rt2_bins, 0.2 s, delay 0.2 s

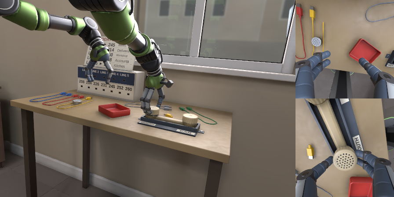R 500 -165 855, -1 0 -100, -98 18 1, 49, tips 0 -34 145, 12 32 146, -12 33 147. L 487 117 939, 0 0 -100, 18 -98 0, 70, tips 0 44 145, 12 -43 146, -12 -43 146. Base. Camera -194 -509 1066, 86 46 -21, 49 -87 8

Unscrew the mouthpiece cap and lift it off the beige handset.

0 128 128 128 128 128 128 185 128 128 128 128 128 128 128 128 128 128 128 128 128 128 128 114 128 128 128 128 128 128 128 128 128 128 128 128
